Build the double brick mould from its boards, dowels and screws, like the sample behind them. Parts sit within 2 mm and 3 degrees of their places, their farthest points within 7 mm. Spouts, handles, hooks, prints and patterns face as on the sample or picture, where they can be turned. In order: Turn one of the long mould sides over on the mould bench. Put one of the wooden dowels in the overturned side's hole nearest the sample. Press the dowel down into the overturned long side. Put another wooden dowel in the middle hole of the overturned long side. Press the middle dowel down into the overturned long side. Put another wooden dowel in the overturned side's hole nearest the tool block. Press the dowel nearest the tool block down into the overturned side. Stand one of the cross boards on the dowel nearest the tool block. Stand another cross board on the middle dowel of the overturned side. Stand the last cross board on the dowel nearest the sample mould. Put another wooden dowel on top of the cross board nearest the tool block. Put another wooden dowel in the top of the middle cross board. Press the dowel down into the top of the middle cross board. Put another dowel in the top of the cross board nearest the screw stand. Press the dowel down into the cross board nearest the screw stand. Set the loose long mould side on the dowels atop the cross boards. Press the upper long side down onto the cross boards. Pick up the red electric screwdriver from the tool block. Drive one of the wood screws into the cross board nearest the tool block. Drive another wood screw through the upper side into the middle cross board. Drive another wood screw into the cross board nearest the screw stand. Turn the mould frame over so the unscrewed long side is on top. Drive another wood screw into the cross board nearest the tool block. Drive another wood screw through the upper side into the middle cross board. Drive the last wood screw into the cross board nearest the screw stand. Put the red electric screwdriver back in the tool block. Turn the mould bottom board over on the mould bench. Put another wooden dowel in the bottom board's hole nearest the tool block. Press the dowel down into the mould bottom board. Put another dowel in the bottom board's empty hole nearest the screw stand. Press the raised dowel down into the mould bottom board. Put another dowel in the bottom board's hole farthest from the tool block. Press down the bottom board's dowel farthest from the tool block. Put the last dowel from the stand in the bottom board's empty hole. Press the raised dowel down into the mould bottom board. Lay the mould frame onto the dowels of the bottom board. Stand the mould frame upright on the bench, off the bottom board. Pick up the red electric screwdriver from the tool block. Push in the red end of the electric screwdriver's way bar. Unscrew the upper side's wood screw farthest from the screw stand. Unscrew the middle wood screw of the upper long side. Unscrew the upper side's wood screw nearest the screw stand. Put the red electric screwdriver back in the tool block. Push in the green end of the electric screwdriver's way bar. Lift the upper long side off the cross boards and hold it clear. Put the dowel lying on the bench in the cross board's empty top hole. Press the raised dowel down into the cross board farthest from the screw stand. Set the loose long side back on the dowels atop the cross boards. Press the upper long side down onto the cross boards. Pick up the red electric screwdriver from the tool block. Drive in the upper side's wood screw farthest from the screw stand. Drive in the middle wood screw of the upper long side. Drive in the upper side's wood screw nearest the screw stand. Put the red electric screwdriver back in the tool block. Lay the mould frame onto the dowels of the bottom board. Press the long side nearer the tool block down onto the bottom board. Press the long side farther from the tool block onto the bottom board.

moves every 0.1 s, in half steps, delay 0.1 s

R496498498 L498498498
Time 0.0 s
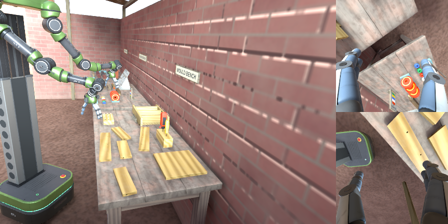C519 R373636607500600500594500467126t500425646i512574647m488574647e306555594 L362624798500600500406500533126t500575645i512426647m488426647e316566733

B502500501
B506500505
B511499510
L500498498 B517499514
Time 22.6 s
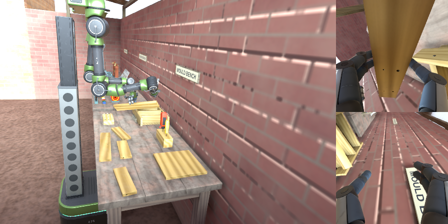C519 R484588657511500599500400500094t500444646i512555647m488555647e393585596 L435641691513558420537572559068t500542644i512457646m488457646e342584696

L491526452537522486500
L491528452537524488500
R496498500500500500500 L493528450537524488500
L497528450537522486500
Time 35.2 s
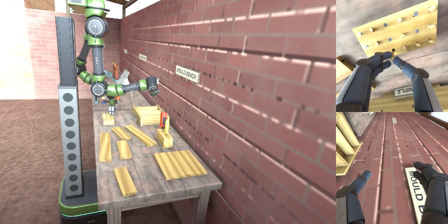C519 R484588657512499599500400499094t500444646i512555647m488555647e392585596 L388668708500600500507500600002t500510646i512491647m488492646e312574713

L598476430
L612486423
L614494421
L616498421
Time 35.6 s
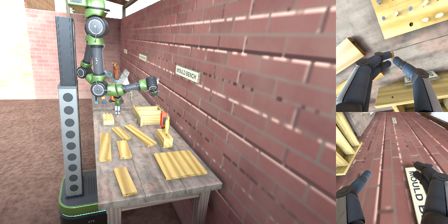C519 R484588657512499599500400499094t500444646i512555647m488555647e392585596 L405664696500600500507500600002t500510646i512491647m488492646e326580713

L616502423
L616508423
L612512427
L606518432
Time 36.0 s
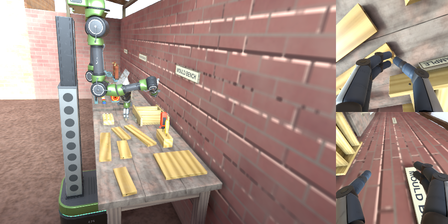C519 R484588657512499599500400499094t500444646i512555647m488555647e392585596 L428665681500600500506500600002t500510646i512491647m488492646e353585701

L591528445
L562544462
L533546480
L510532493
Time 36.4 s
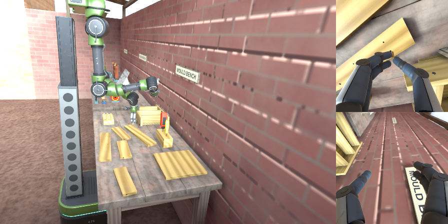C519 R484588657512499599500400499094t500444646i512555647m488555647e392585596 L440671674500600500506500600002t500510646i512491647m488492646e366584694

hold
hold
hold
hold
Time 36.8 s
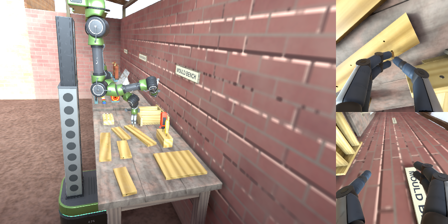C519 R484588657512499599500400499094t500444646i512555647m488555647e392585596 L441674673500600500507500600002t500510646i512491647m488492646e370584692

L500502500
L500504498
L500506498
L498508498
L498510500
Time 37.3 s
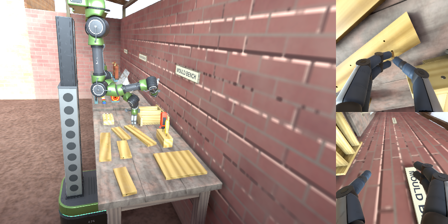C519 R484588657512499599500400499094t500444646i512555647m488555647e392585596 L441674673500600500507500600002t500510646i512491647m488492646e370583692

L498510500
L498510502
L498510500
Li500501500
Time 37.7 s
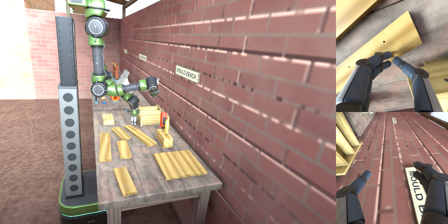C519 R484588657512499599500400499094t500444646i512555647m488555647e392585596 L441676673500600500507500600002t500510646i512491647m488492646e371583692

Lt500499499
hold
L498500502
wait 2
Li500501500
